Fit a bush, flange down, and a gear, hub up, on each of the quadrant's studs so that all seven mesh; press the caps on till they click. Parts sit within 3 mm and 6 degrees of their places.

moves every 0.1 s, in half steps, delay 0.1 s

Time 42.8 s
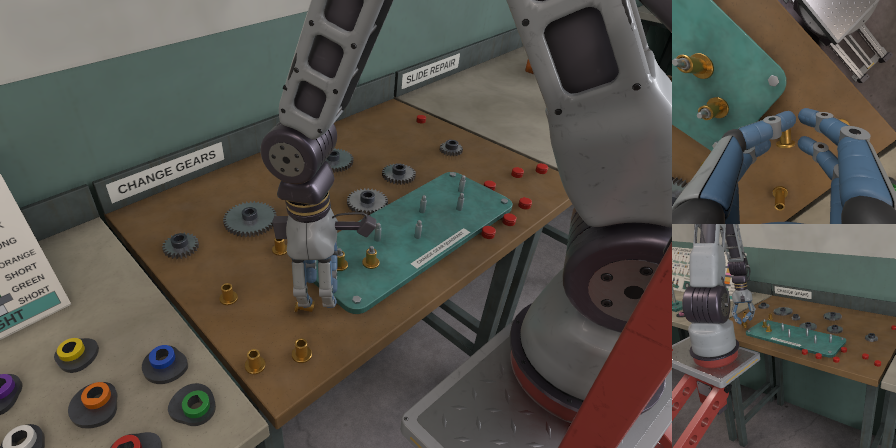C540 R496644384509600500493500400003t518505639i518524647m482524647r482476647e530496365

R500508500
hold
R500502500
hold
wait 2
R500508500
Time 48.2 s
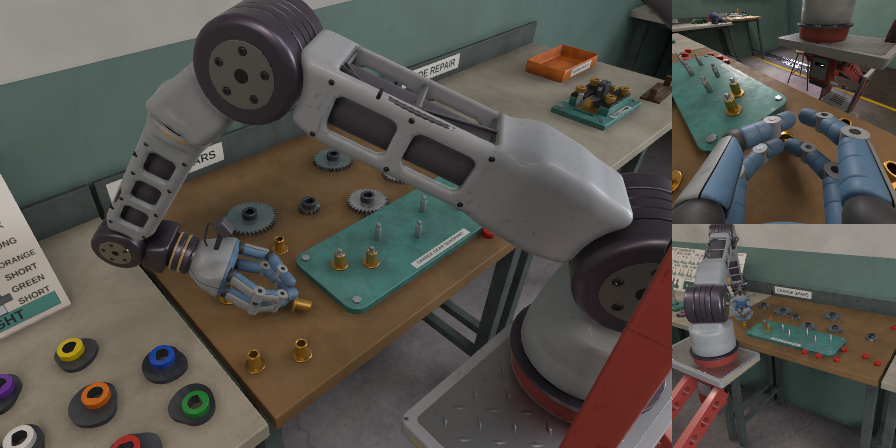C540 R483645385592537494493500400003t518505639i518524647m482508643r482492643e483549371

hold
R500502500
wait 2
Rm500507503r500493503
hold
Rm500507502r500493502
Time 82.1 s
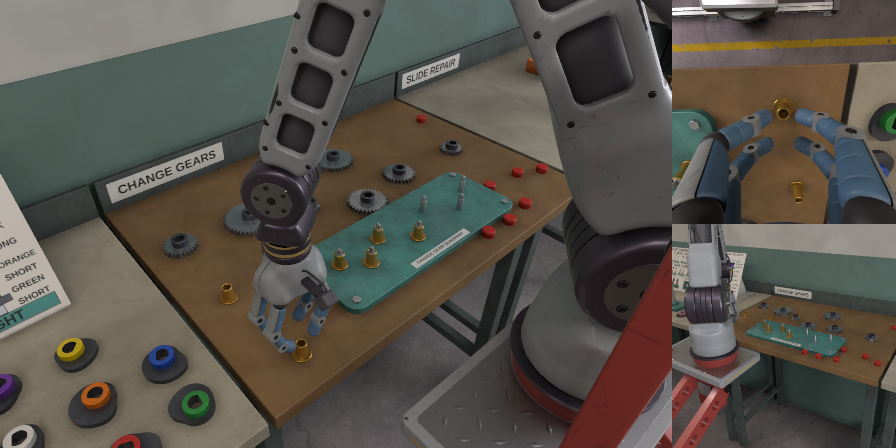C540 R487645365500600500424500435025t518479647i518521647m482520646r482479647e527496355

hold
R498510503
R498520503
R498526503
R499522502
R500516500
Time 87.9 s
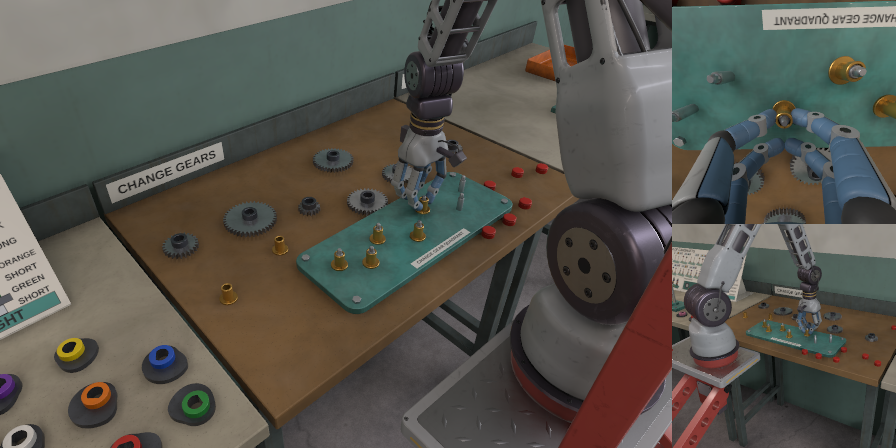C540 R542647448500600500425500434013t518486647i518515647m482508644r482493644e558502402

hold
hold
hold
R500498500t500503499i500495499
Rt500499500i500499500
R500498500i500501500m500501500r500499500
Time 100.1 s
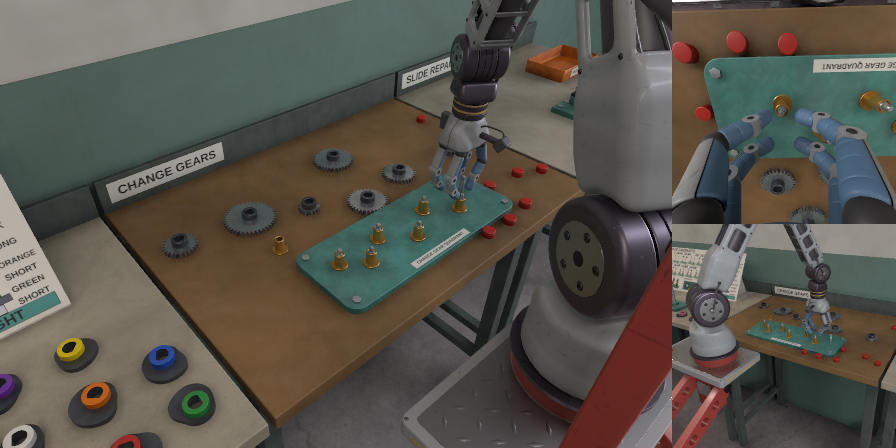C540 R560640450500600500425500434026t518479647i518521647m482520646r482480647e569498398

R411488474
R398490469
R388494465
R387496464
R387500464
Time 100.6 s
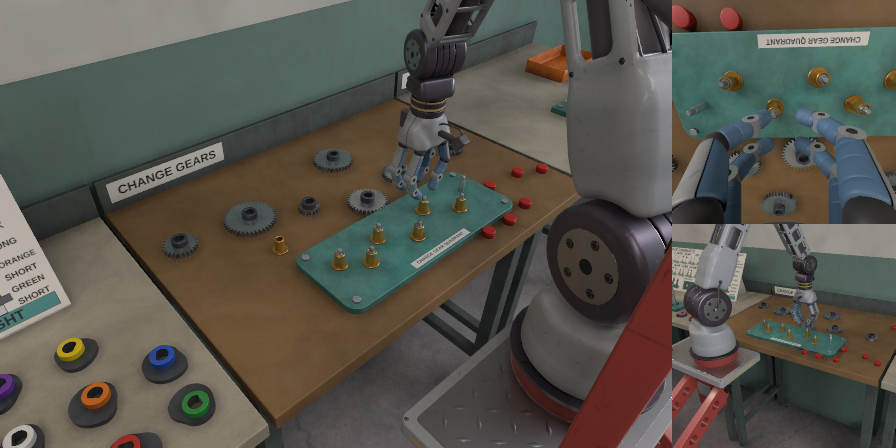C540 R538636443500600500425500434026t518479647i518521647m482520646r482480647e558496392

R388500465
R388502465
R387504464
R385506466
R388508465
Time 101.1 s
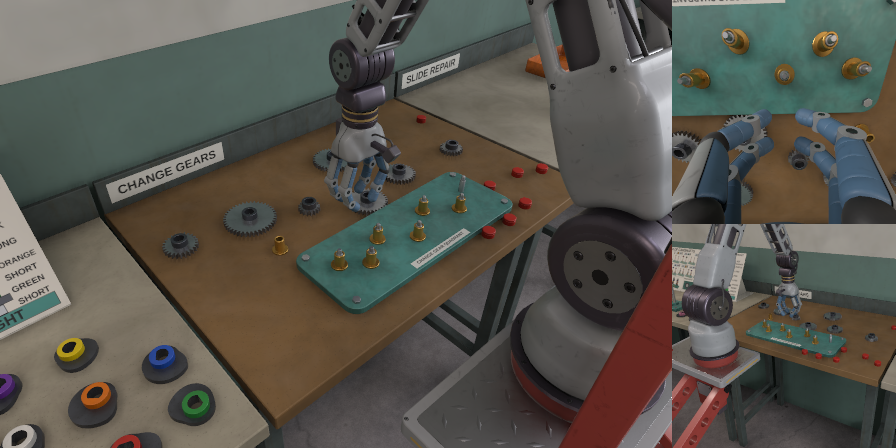C540 R509636434501600501425501434026t518479647i518521647m482520646r482480647e544498388

R390510467
R393516466
R402520470
R419524474
R446526483
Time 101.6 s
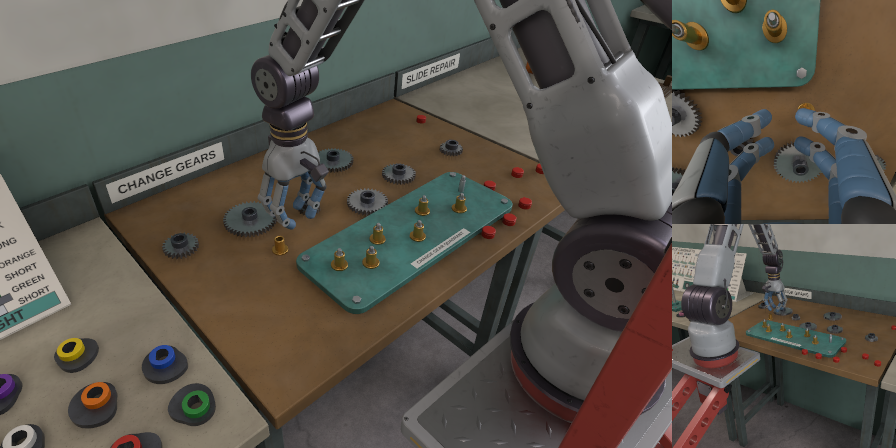C540 R481640426501600501425501434026t518479647i518521647m482520646r482480647e528505385

R472526491
R489516498499500502500
R496508499
hold
hold
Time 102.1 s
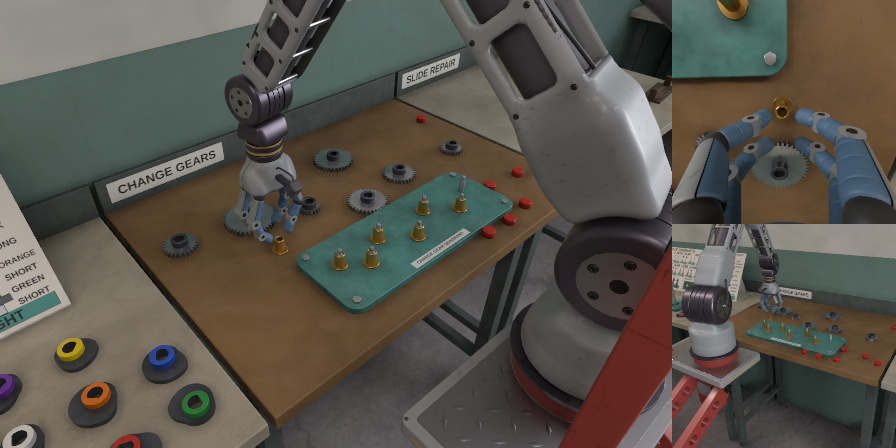C540 R473645423500600500425500434026t518479647i518521647m482520646r482480647e522509386

R502500501
hold
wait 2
R502510501
R503522502
R503528502
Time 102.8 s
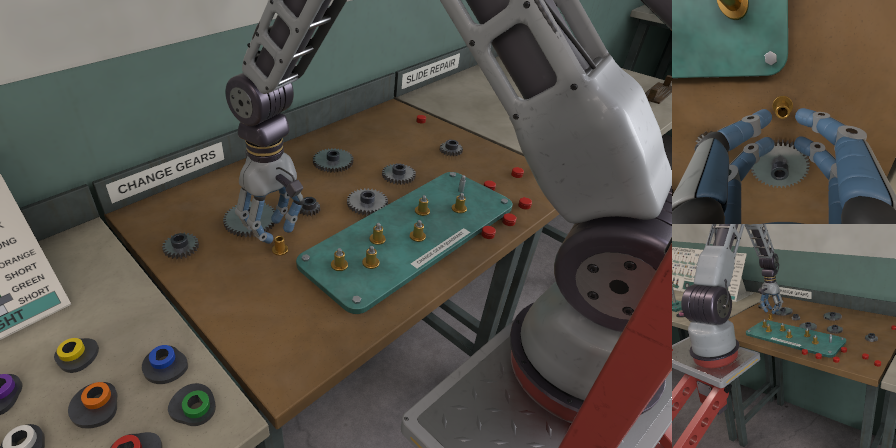C540 R474645424500600500425500434026t518479647i518521647m482520646r482480647e522510386

R500526500
R500518500
R499510502
hold
hold
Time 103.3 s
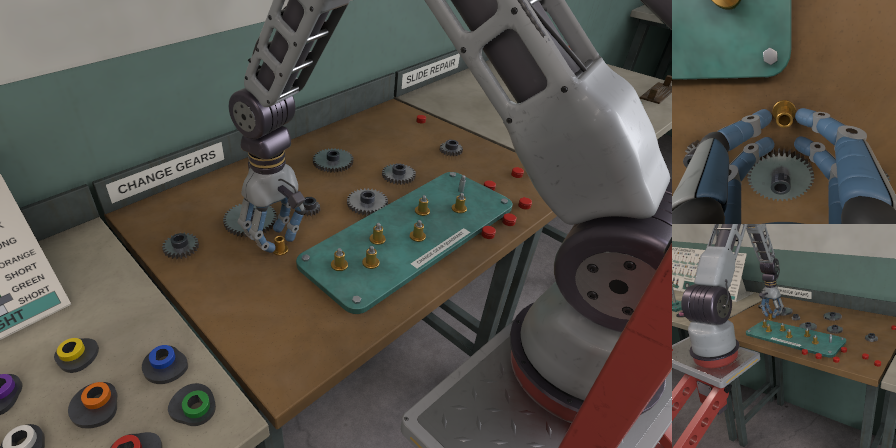C540 R474651424500600500425500434026t518479647i518521647m482520646r482480647e519512388

hold
R498502499t500503500i500498500m500499501r500502500
Rt500506500i500495500m500496501r500505500
Rt500506500i500495500m500495500r500505500
R500502500t500506500i500495500m500494500r500505500
Rt500505500i500494500m500494500r500505500
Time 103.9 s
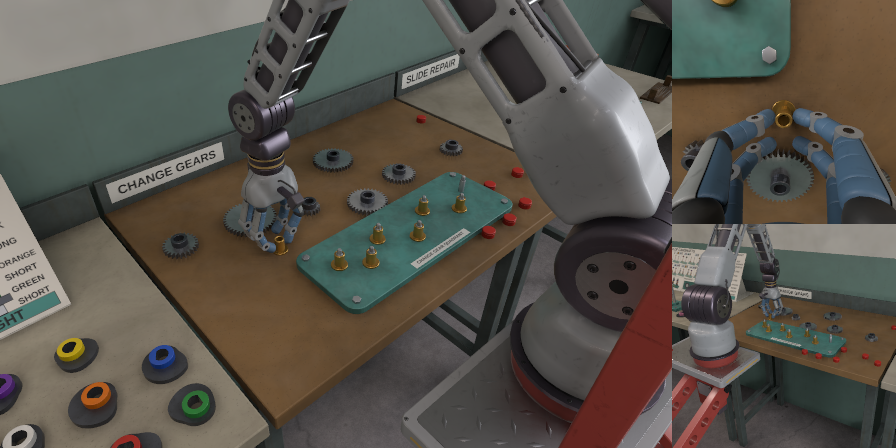C540 R474651424500600500425500434017t518484647i518517647m482517647r482483647e519513388

Rt500503499i500497499m500497499r500502499
Rt500506497i500492496m500494497r500506497
R502498501i500490496m500494497r500506497
R506484502t500507497i500489496m500494498r500507498
R515466506r500504499
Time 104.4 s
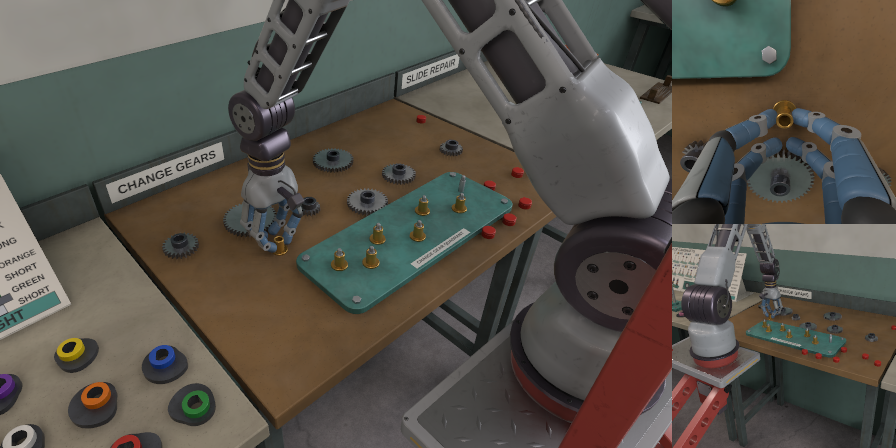C540 R474651424500600500425500434013t518487647i518516647m482509645r482491644e519513389

R539454517i500490497
R566452530
R587458542
R597466546
R603476548
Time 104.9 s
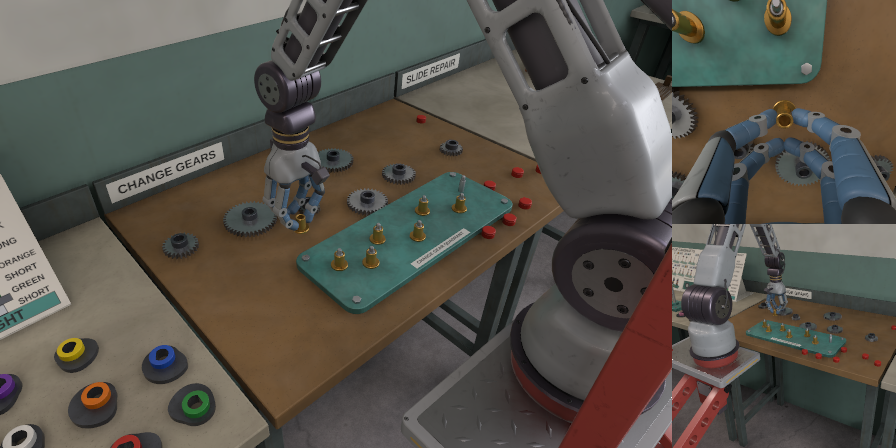C540 R486641430499600500425500434013t518487647i518516647m482507644r482493644e530505388

R603480548
R603484548
R604486546
R605490549
R605492549
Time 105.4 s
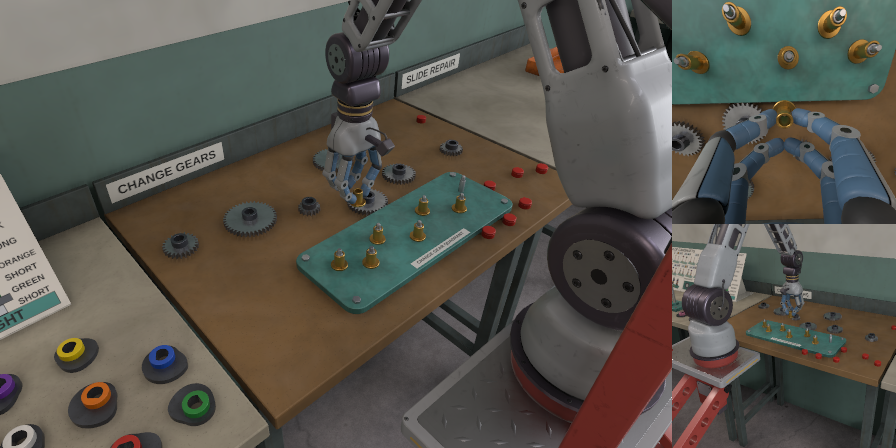C540 R512636442499600500425499434013t518487647i518516647m482507644r482493644e546500392

R603494548501502498500
R603494548
R603496548
R605498549
R601500547
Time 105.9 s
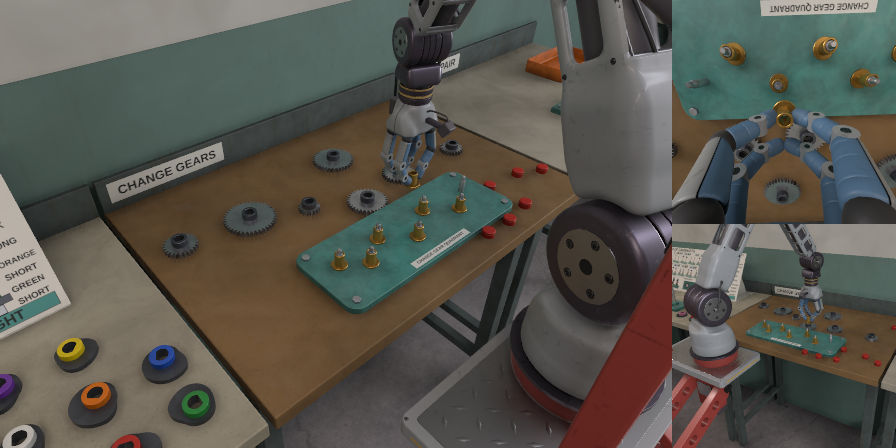C540 R539634454499600500424499435013t518487647i518516647m482507644r482493644e559499397

R598502544
R584504537
R566506530
R541508521
R524508511
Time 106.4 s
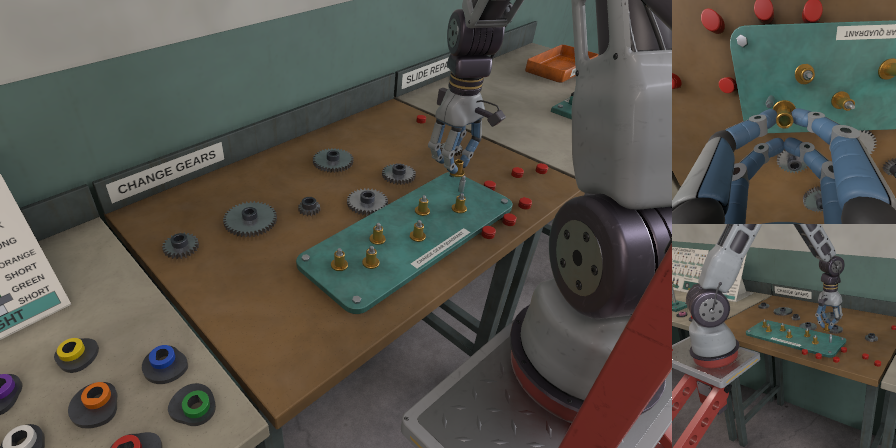C540 R562635464499600500424499435013t518487647i518516647m482507644r482493644e570501403

R508508503
hold
R500502500
hold
hold
hold
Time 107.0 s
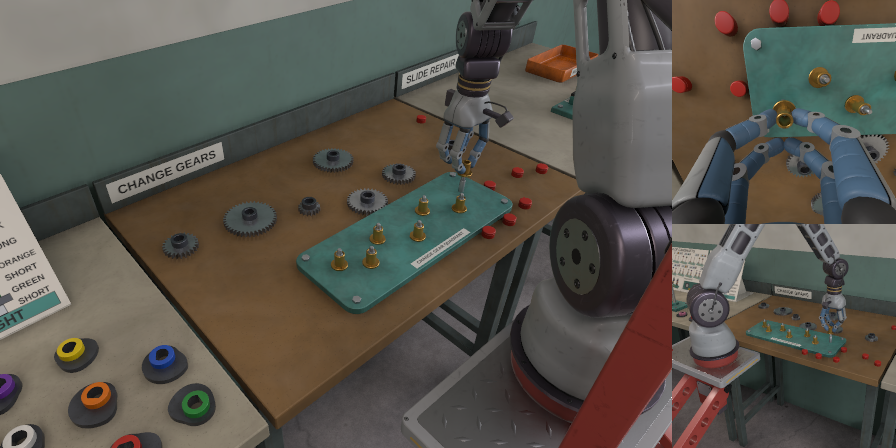C540 R565637466500600500424500435013t518487647i518516647m482507644r482493644e571502404

R499504502
R501510503
R501516503
R500516500
R500514500
R500514500
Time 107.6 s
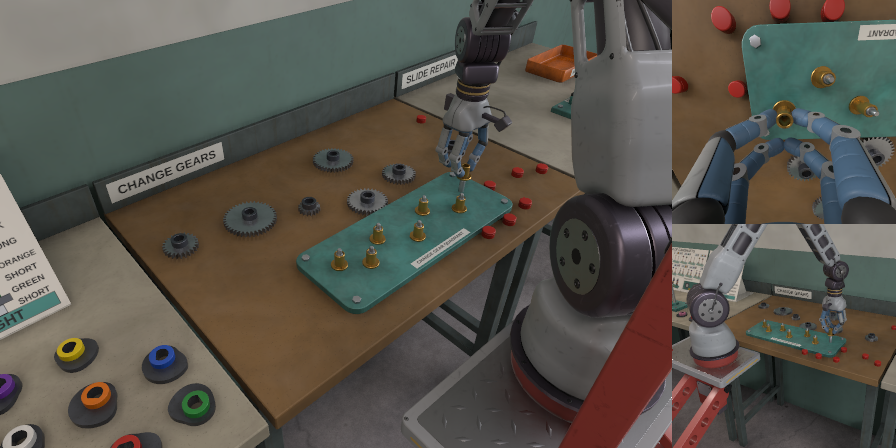C540 R565639466500600500424500435013t518487647i518516647m482507644r482493644e571503406

R500518500
R500524500
R500526500
R500526500
R500520500
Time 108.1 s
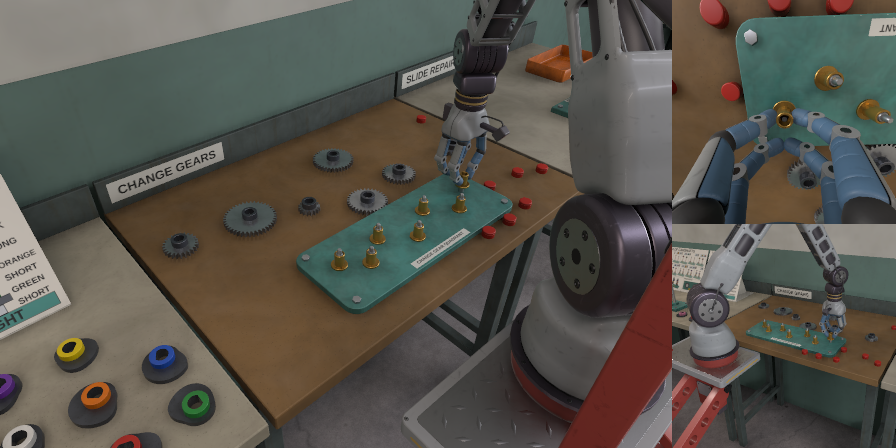C540 R565645466500600500424500435013t518487647i518516647m482507644r482493644e571506410

R500514500
R500506500
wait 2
Rt500505498i500492497m500499499
R500498500t500502499i500497499m500499500r500501500
Rt500499500i500501500m500501500r500499500
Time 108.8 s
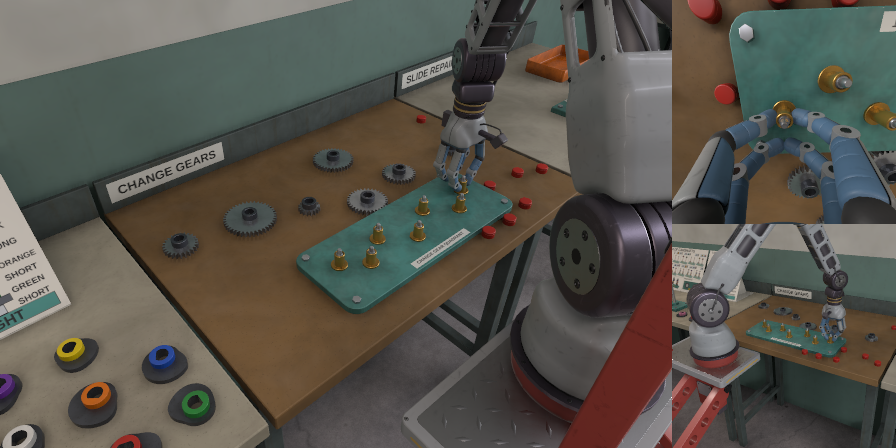C540 R565648466500600500424500435013t518486647i518516647m482507644r482493644e571508412

R500498500
Rt500499500i500501500m500501500r500499500
Ri500501500m500502500r500498500
Rt500497500i500503500m500503500r500496500
R500498500t500494500i500506500m500509501r500491501
R500484500t500491500i500508500m500513502r500487502
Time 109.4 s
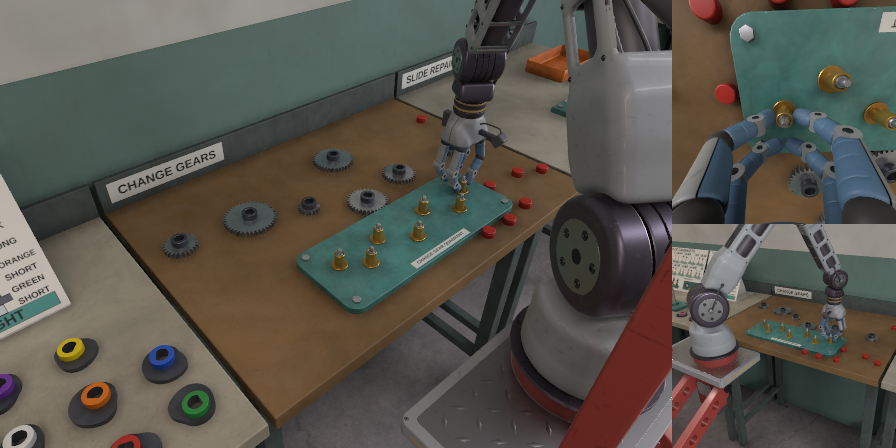C540 R565647466500600500424500435019t518484647i518518647m482509644r482490644e571507411

R500472500t500492500i500507500m500513502r500487502
R497468501m500509501
R492474504i500501499m500505500
R475480515m500503500r500497500
R457486529
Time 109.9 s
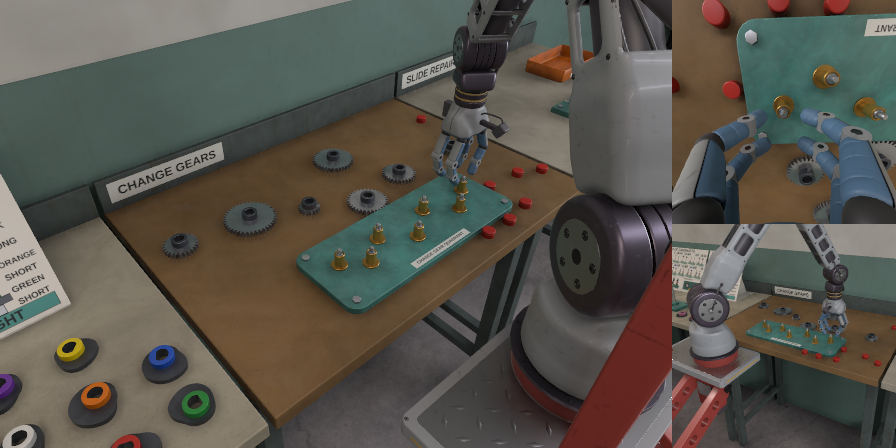C540 R564642467500600500424500434037t518474647i518526647m482524646r482476646e571505408

R435494543
R421498553
R414504555
R414506555
R424512548
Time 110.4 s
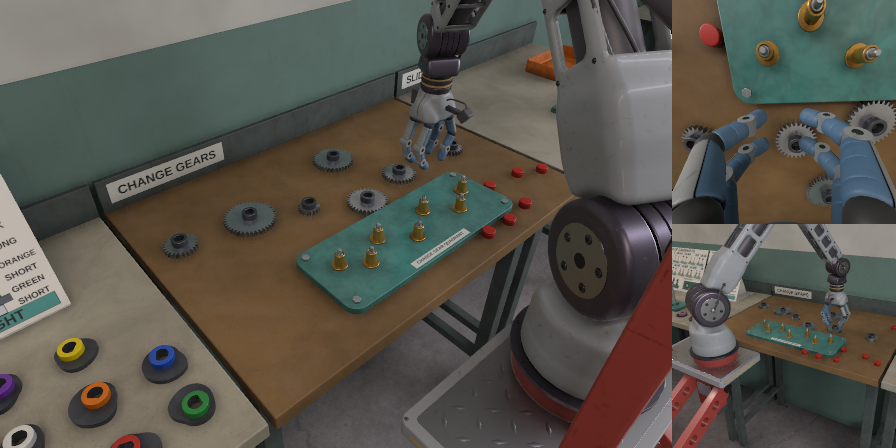C540 R548640477500600500424500435036t518474647i518526646m482526646r482474646e562510412

R440518539
R462522525
R479522513
R492514504
R499508502
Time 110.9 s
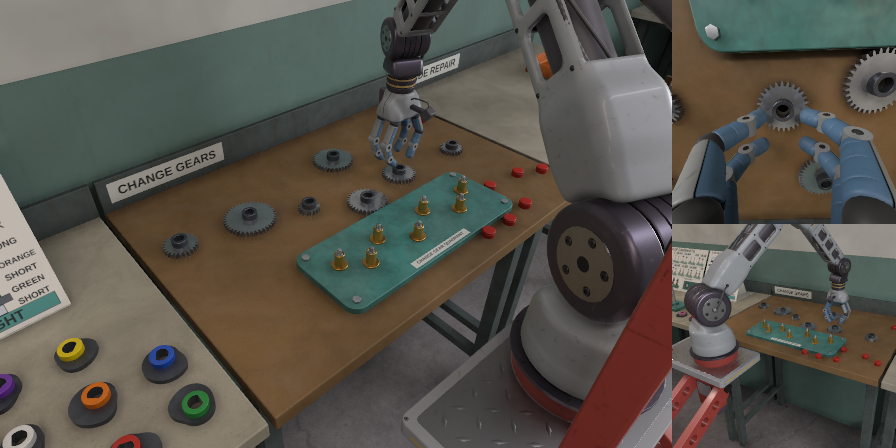C540 R535644486500600500424500435036t518474647i518526646m482526646r482474646e555518419

hold
hold
R500500500
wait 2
R502508501
R503518499
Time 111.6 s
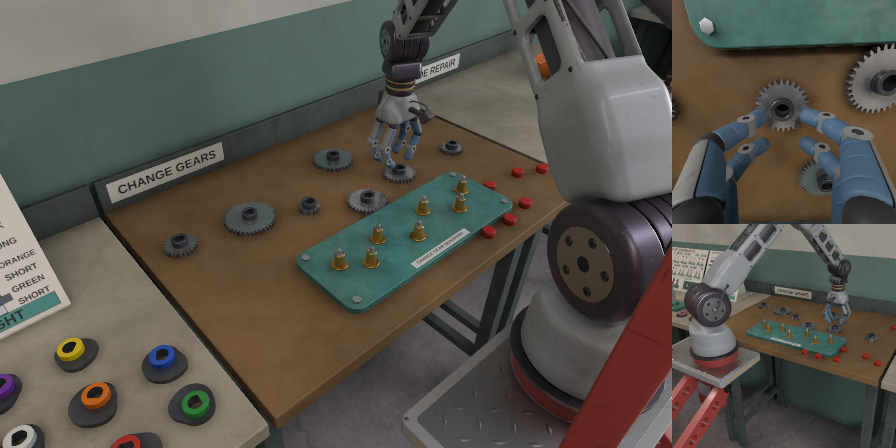C540 R534646486500600500424500435036t518474647i518526646m482526646r482474646e554518419

R503524499
R500522500
R500516500
R500510500
hold
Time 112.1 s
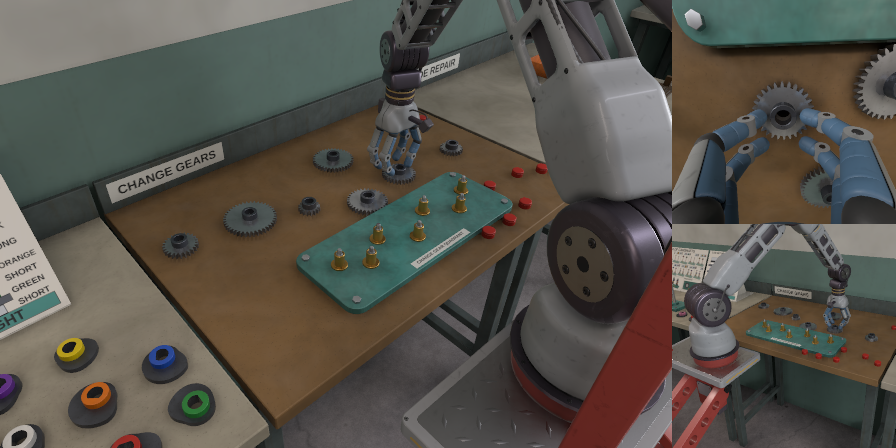C540 R535650486500600500424500435036t518474647i518526646m482526646r482474646e554521421

hold
hold
R500502500t500504499i500497500m500497500r500503500
Rt500508499i500494500m500494500r500506500
R500502500t500511500i500491500m500490500r500509500
Rt500504500i500494500m500496500r500506500
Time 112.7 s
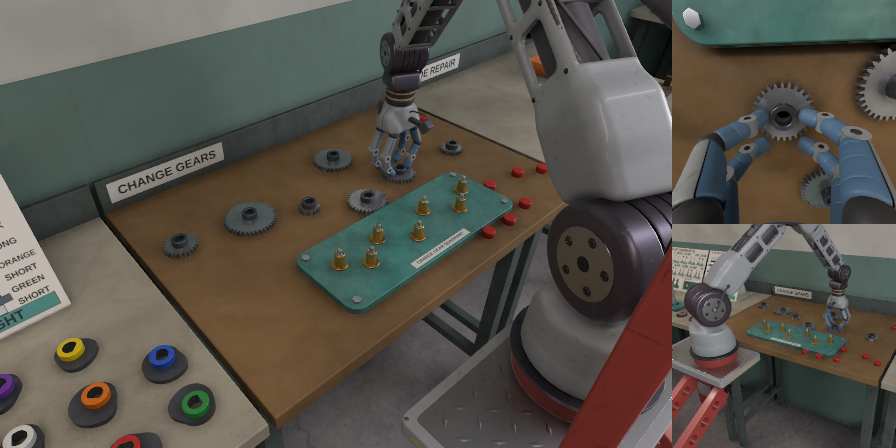C540 R535651486500600500424500435030t518478646i518524646m482523646r482476646e554521422

R500502500t500498500i500501500m500495500r500504500
Rt500503499i500498499m500499500r500501500
Rt500514495i500483494m500485494r500514494
Rt500525490i500469486m500472486r500528486
Rt500530485i500460478m500466479r500534480
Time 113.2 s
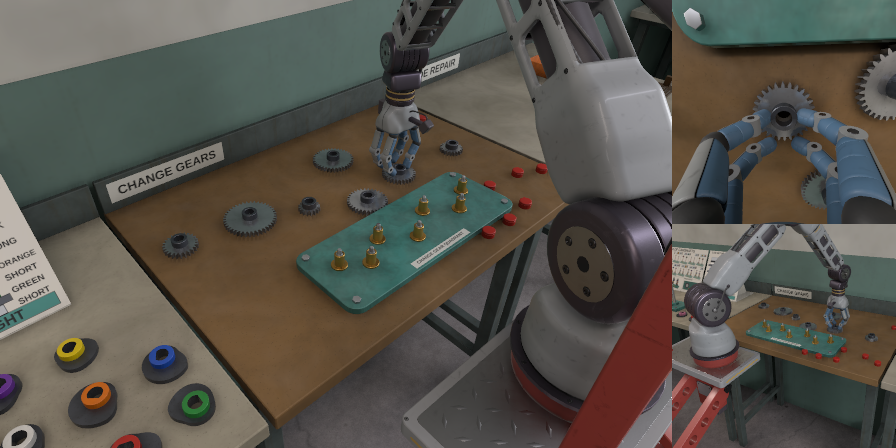C540 R535651486500600500424500435025t518480647i518521646m482514645r482486645e554521422

R498498499m500476485r500524485
R498486496i500460478m500476485
R495468489
R486450467
R473444440
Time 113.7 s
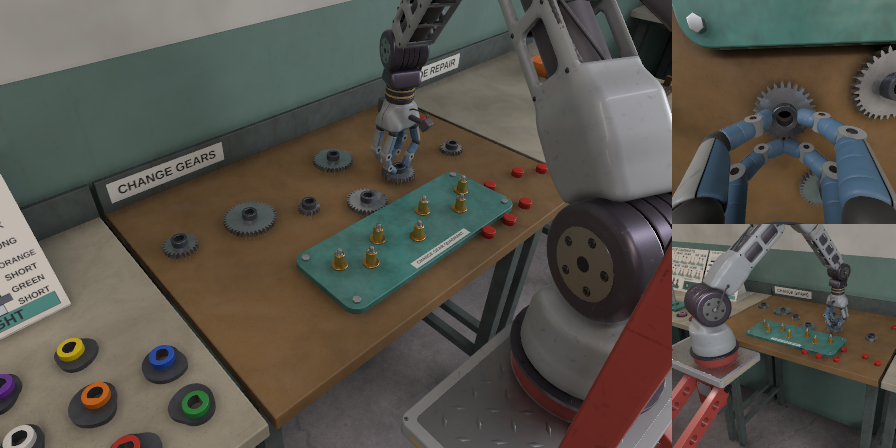C540 R534648485500600500424500435023t518482646i518521646m482505641r482495641e554519420

R464450418
R459462407498498499500
R458472402
R455478402
R456482400
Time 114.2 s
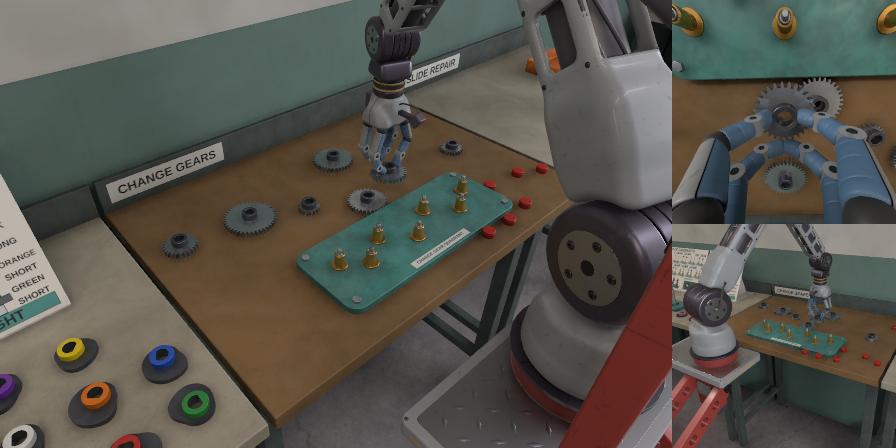C540 R525638465500600500425500434023t518482646i518521646m482505641r482495641e551506405

R456486400
R457488399
R455492399
R455494399
R455496399
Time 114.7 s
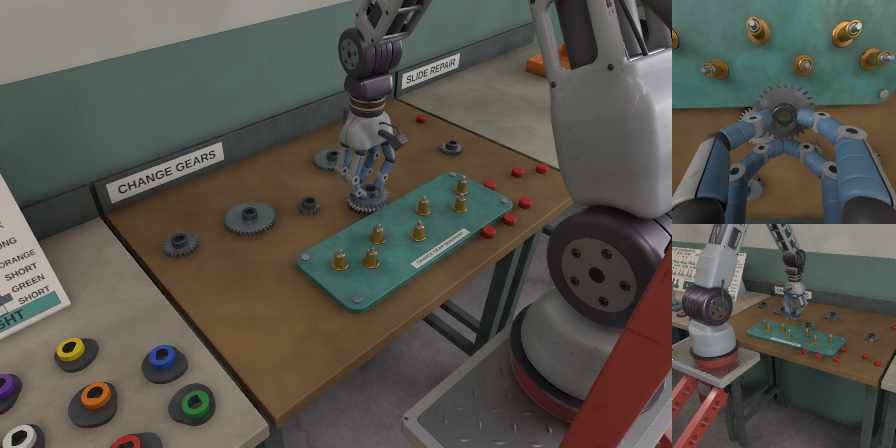C540 R514634439500600500425501434023t518482646i518521646m482505641r482495641e547498389

R458496402
R459500407
R466502422
R472504438
R484506460
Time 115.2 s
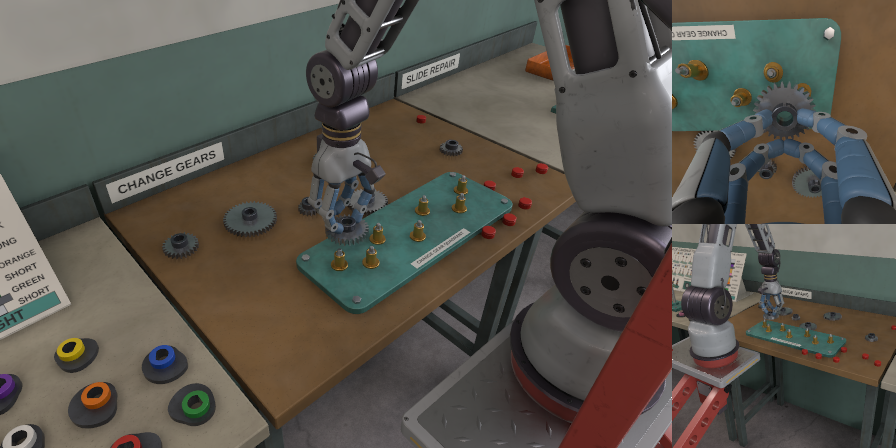C540 R504634415501600501425501434023t518482646i518521646m482505641r482495641e543494377

R490508479
R497506491
hold
R500500500
hold
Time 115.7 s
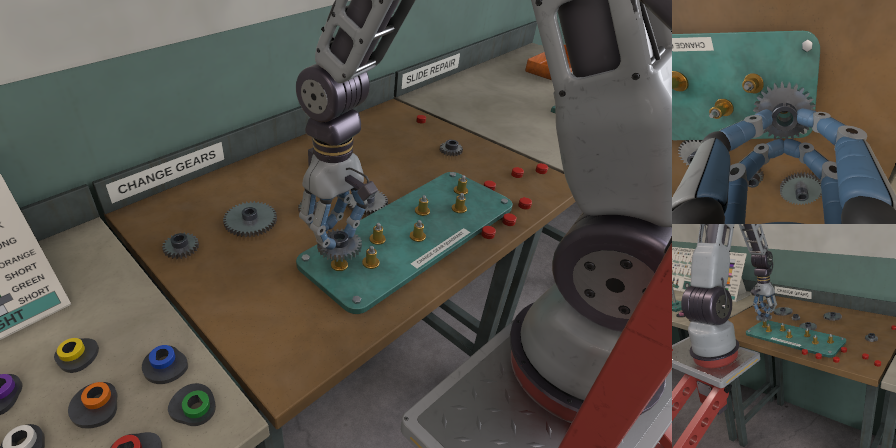C540 R501636409500600500425500434023t518482646i518521646m482505641r482495641e541494375

hold
hold
R501504503
R501510503
R501514503
R500514500
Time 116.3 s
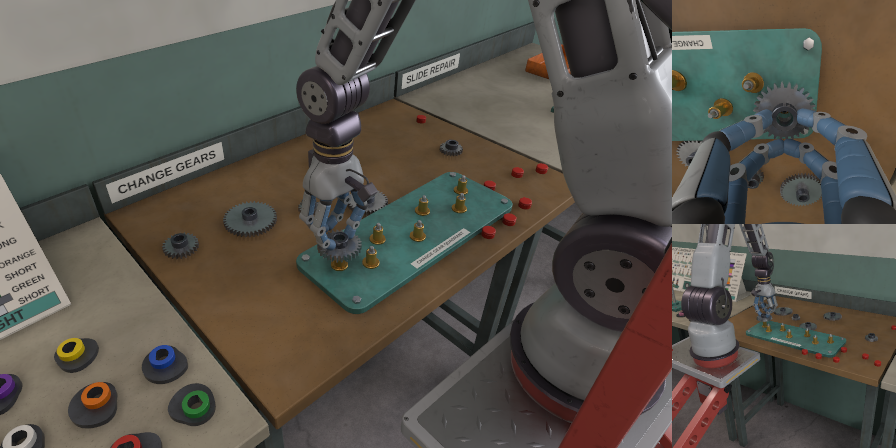C540 R501637410500600500425500434023t518482646i518521646m482505641r482495641e540495376

R500512500
R500512500
R500514500
R501518498
R501516498
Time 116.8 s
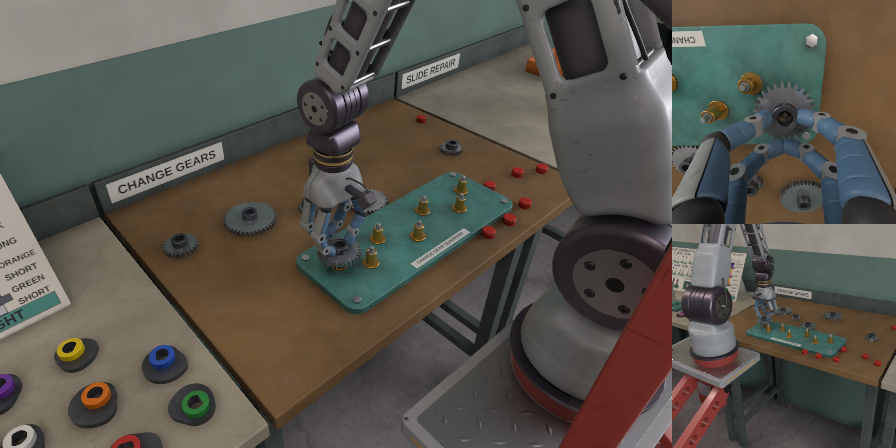C540 R501641410500600500425500434023t518482646i518521646m482505641r482495641e537497378

R500514500
R500514500
R500514500
R500512500
hold
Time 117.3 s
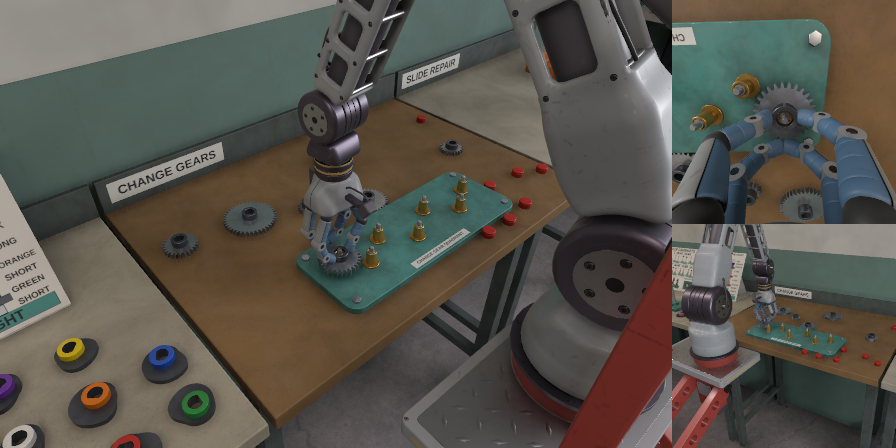C540 R501645410500600500425500434023t518482646i518521646m482505641r482495641e535499380

R500502500
R500502500
hold
hold
R500498500t500522491i500468485m500482490r500518490
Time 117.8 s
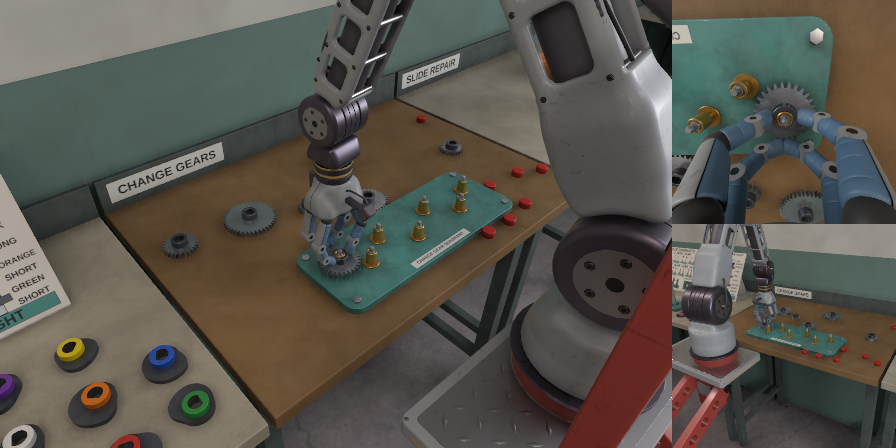C540 R501646410500600500425500434023t518482646i518521646m482505641r482495641e534499381

Rt500508497i500488496m500493497r500507497
Rt500499500i500500501m500499500r500500501
Ri500501500m500500499r500499500
Rm500500499
Rt500500499i500500499m500500499r500500499
Rt500498500i500502500m500502500r500498500
R500496500t500493500i500506500m500510502r500490502
R500484500i500506500m500515503r500486503
R501474503t500497500i500503500m500514503r500487503
R497474512500502500500i500499500m500510503r500491503
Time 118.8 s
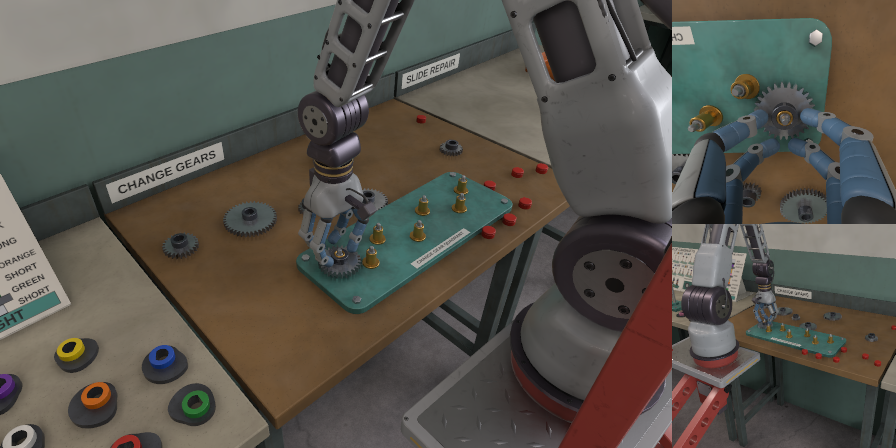C540 R501645410500600500425500434038t518474646i518528647m482515644r482484644e535499380

R492480526500504500500r500494502
R483486554500508500500i500498500m500503501
R474492581500510500500
R468498601500516500500
R465500609500518500500m500501500
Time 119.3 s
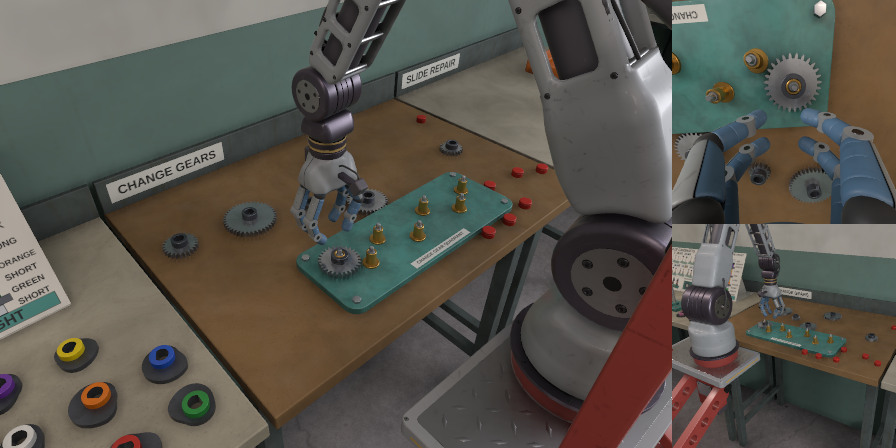C540 R498640420500600500422500438037t518474646i518527647m482525646r482475647e536499383

R464504611500520500500
R465508609500520500500
R468512597502516501500
R473518583502512501500
R482522555502508501500
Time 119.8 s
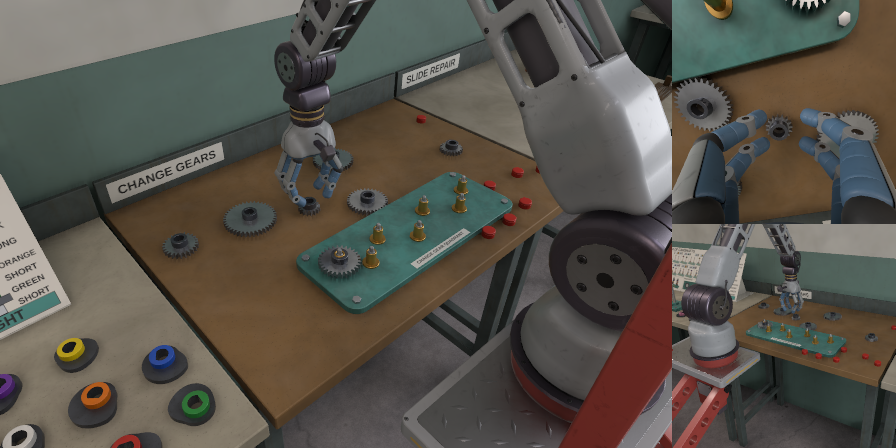C540 R489641448500600499413500451037t518474646i518526647m482526646r482475647e531510398

R490524532
R497514512
R499508504
R500500500500502500500
R500502500
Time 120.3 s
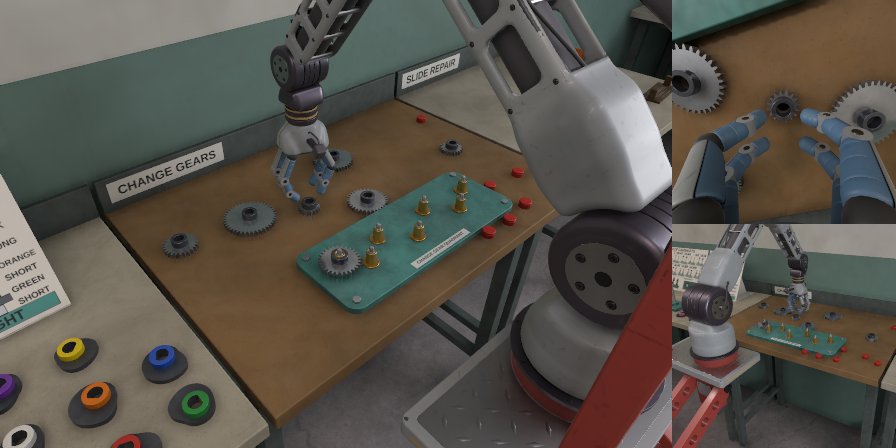C540 R486646456500600500411500454037t518474646i518526647m482526646r482475647e529516403

hold
hold
hold
R502502497
R503504495
R502512497
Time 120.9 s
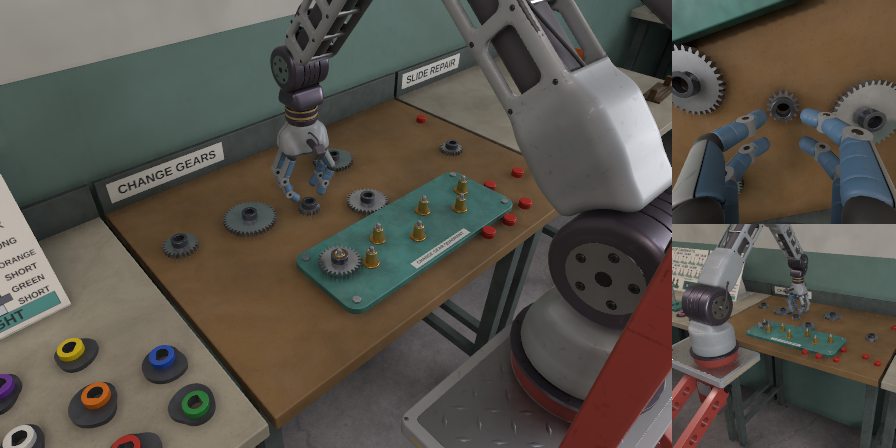C540 R487646456500600500411500455037t518474646i518526647m482526646r482475647e529516403

R500518500
R500518500
R500514500
R500510500
R500506500
